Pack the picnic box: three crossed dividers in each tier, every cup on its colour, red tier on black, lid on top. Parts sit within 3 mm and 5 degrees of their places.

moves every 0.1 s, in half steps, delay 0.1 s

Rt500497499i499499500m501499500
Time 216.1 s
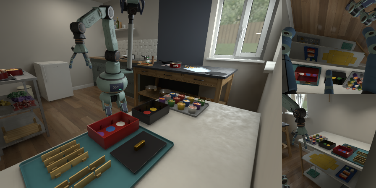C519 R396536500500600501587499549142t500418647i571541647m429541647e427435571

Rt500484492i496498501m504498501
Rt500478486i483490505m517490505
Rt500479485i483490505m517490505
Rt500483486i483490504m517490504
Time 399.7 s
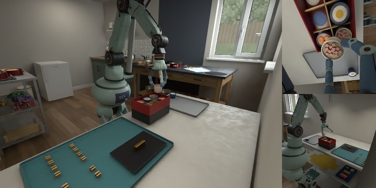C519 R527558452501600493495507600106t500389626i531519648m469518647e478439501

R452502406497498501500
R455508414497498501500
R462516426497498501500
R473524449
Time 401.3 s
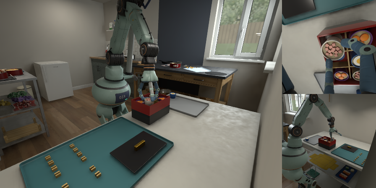C519 R513570425502599485492515599106t500389626i531519648m469518647e480446486

R500526500
R500522500
R500518500
hold
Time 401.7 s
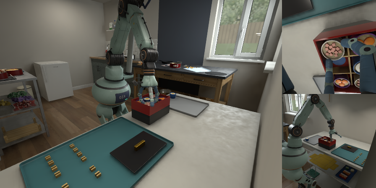C519 R513576425502599485492515599106t500389626i531519648m469518647e482449483

hold
hold
R500500500
Ri504503500m496502500
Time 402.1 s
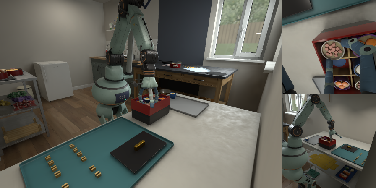C519 R513577425502599485492515599106t500389626i531519648m469518647e482449482

Ri506503500m494503500
Ri506504500m494504500
Ri504502500m496502500
Ri501499500m499500500
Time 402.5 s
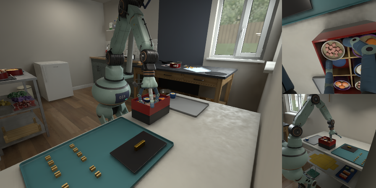C519 R513577425502599485492515599113t500389626i535522648m465521647e482449482

Ri499498499m501499499
Ri499498499
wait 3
R500480500
R502460505
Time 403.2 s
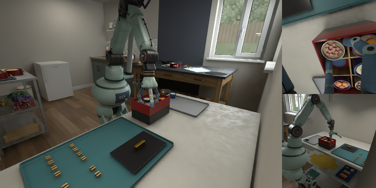C519 R513577425502599485492515599112t500389626i535521647m465521647e482449482

R514454527
R530460552502500501500m499500500
R545472573
R552486585504500500500
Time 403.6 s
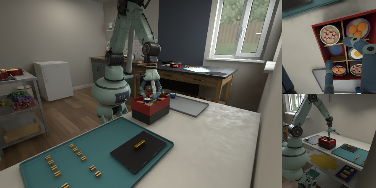C519 R518567433502599485492515599113t500389626i535521647m465521646e480444490

R554494590
R554498590504500500500
R555504593504500500500
R553506592504500500500
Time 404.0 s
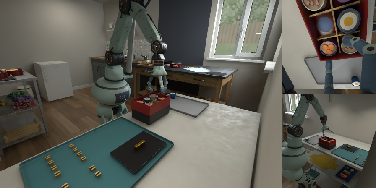C519 R529566453501599487492513599113t500389626i535521647m464521646e482441498

R555508593504500500500
R556510591504500500500
R554512590504500500500
R553514592504500500500
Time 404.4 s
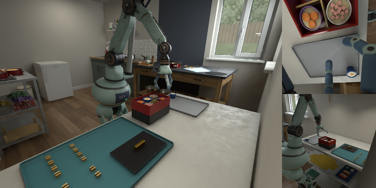C519 R541568473501599489492511599113t500389626i535521647m464521646e486441504

R553518592505500498500
R556520591505500498500
R554520590506500501500
R552524590
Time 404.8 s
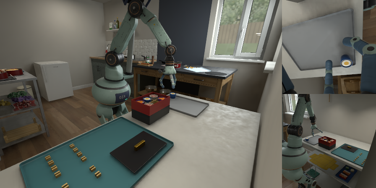C519 R552572494500600491493509599113t500389626i535521647m464521646e494444509

R551530587504500500500
R550534584
R544538575503500499500
R537542562503500499500
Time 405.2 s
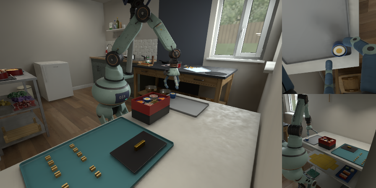C519 R563578513500600493493507599113t500389626i535521647m464521646e504450515

R523542540
R513536519503500499500
R505522509
hold
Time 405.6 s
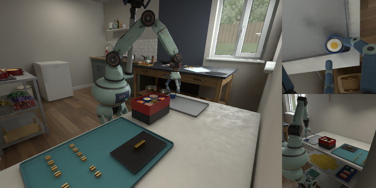C519 R568587521500600495493505600113t500389626i535521647m464521646e513456519

hold
hold
hold
R498512499
R498524499500502500500
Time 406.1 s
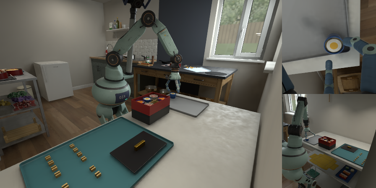C519 R567587521500600495493505600113t500389626i535521647m464521646e513457519

R498530499
R498526499
R499516502
hold
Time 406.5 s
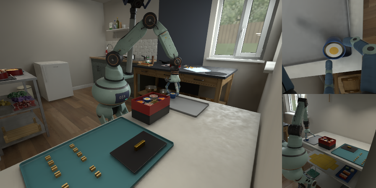C519 R567593520500600495494505600113t500389626i535521647m464521646e516460519

R500500500
hold
Ri494496500m506497500
hold
Ri495497500m506497500
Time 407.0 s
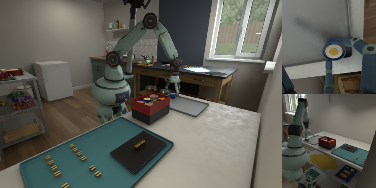C519 R567593521500600495493505600112t500389626i535520647m465520647e517460519

Ri494497499m506497500
Ri492497499m506497500
Ri491498498m508498499
Ri490499498m509498498
Ri489500498m510499498
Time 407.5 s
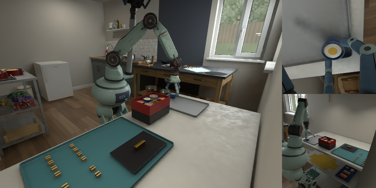C519 R567593521500600495493505600106t500389626i532517647m467517647e517460519

Ri489501498m511500498
hold
hold
R500480500
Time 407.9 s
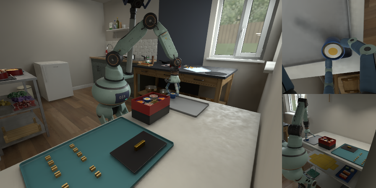C519 R567593521500600495493505600106t500389626i531518647m468518647e517460519

R499456497
R494436490
R486426478
R474428452
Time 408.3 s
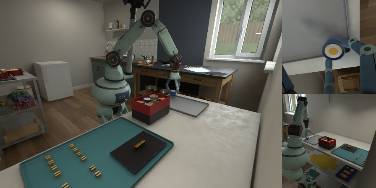C519 R567585520500600495493505600106t500389626i531518647m468518647e511455519

R464436432
R458446417
R453454413497500501500
R452462410
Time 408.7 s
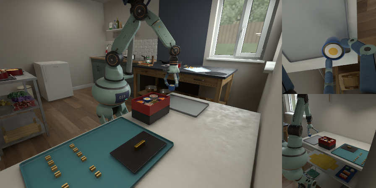C519 R560571506500600495493505600107t500389626i531518647m468518647e499446514

R452468410
R451472408497500501500
R451474408
R449478407497498501500
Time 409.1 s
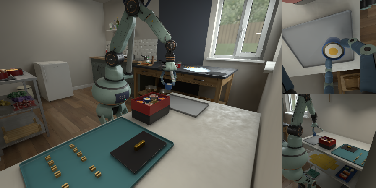C519 R549563486500600494493506600107t500389626i531518647m468518647e488441508

R449480407
R450484405497500501500
R450488405
R450492405497500501500
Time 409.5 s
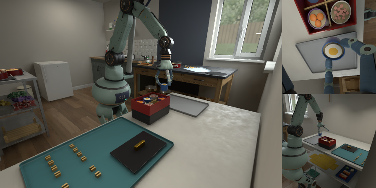C519 R538559465501600494493506600107t500389626i531518647m468518647e482440504

R449496407
R455504414496500500500
R462512426
R472520449
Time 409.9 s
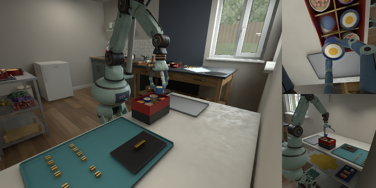C519 R528558445501600492492508599107t500389626i531518647m468518647e480441497

R483524470
R494518486
hold
hold
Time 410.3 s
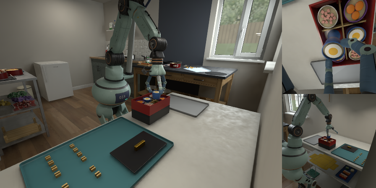C519 R524563437501600492493508599107t500389626i531518647m468518647e481443492

hold
R498510499499500497500
R496520498500500496500
R496528498500500496500
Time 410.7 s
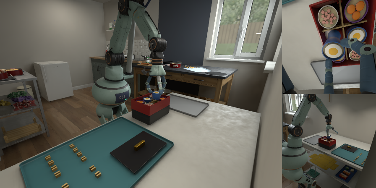C519 R524563437501600491493509599107t500389626i531518647m468518647e481444492

R497532501
R500532500
R500532500
R500530500
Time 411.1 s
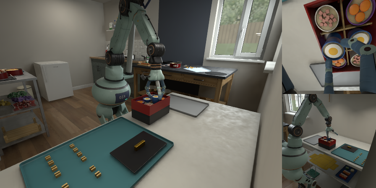C519 R524570437503600491493509599107t500389626i531518647m468518647e483446489

R499526502
R500520500
R500516500
hold
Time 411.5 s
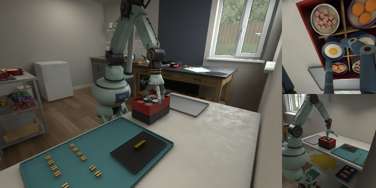C519 R524576437503600491493509599107t500389626i531518647m468518647e485448487

R500502500
R500500500
hold
Ri504502500m496503500
Ri506503500m494504500
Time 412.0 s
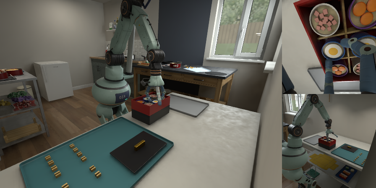C519 R524577437503600491493509599106t500389626i531518647m468518647e486449486

Ri506504500m494504500
Ri504502500m496502500
Ri501500500m500500499
Ri499499500
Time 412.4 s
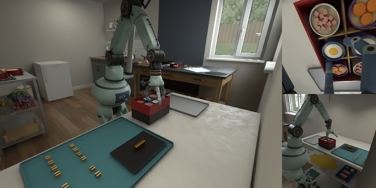C519 R524577437503600491493509599114t500389626i536521647m463521647e486449486

Rm502499500
Rm501499500
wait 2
R500480500
R497460496
R489454472502506501500
R479460443503514499500
